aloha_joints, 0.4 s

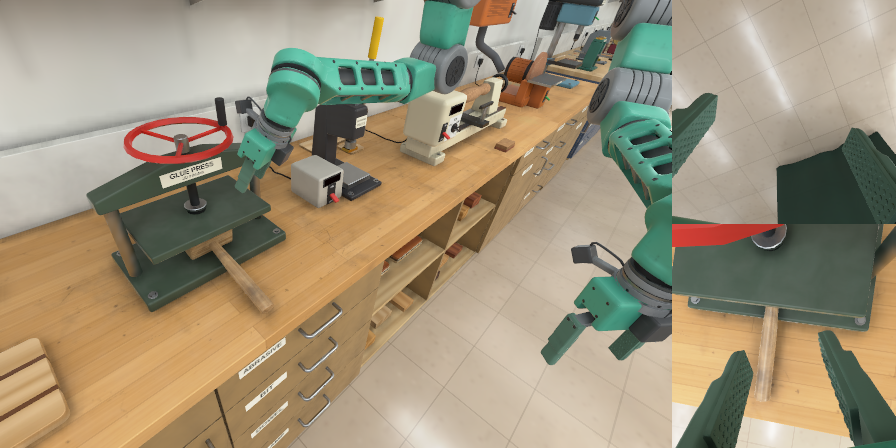R joints 56 -42 24 115 125 102 30, 90 -544 1126, -22 -39 -89, -88 48 0, 53. L joints -29 24 -1 68 143 112 172, 476 -26 1070, 0 0 -100, 0 100 0, 104. Torso joints 634. Base. Camera 711 -455 1499, -78 13 -61, 10 99 7
[-0.502, 0.426, -0.015, 1.194, 2.500, 1.963, 3.001, 1.00, 0.980, -0.732, 0.419, 2.013, 2.175, 1.785, 0.530, 0.51, 0.634, 0.000, 0.000, 0.000]

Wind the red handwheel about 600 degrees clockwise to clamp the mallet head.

[-0.503, 0.441, -0.047, 1.212, 2.500, 1.961, 3.003, 1.00, 1.390, -0.849, 0.800, 2.023, 2.228, 2.299, -0.462, 0.51, 0.635, 0.000, 0.000, 0.000]
